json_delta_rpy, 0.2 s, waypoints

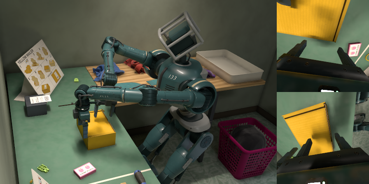R 465 -35 110, 14 0 -99, -99 4 -14, 77. L 605 51 106, 0 1 -100, 9 100 1, 104. Base. Camera 962 1213 991, -43 -77 -48, -89 44 9

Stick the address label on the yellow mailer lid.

{"right": {"position": {"x": 17.1, "y": -37.5, "z": 11.8}, "rotation": {"roll": -0.3, "pitch": -8.0, "yaw": -0.1}, "grip": 0.38}, "left": {"position": {"x": -2.9, "y": 0.0, "z": 5.7}, "rotation": {"roll": 0.0, "pitch": 0.0, "yaw": -8.5}, "grip": 0.62}, "base": {"forward": 0.1, "left": 0.1, "turn_left": 0.0}}
